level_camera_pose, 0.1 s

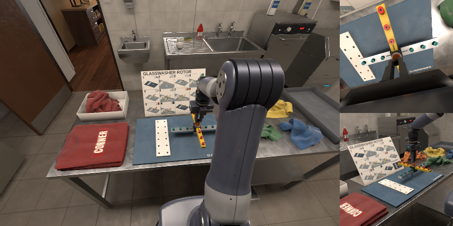R 155 562 511, 0 100 0, 100 0 9, 15. Base. Head -6 45. Camera 706, 0 71 71, 100 0 0
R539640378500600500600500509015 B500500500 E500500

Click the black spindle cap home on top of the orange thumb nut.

R539642378500600500600500509000
